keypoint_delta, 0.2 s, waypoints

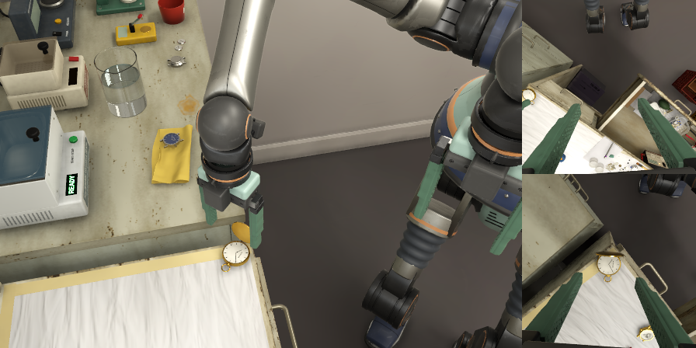R -50 666 457, 0 100 -1, 85 0 -53, 74. L 225 483 334, 0 100 0, 84 0 -55, 80. Camera 751, -1 76 65, 100 1 0

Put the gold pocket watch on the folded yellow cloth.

R500534504500500500500500500 L500500500
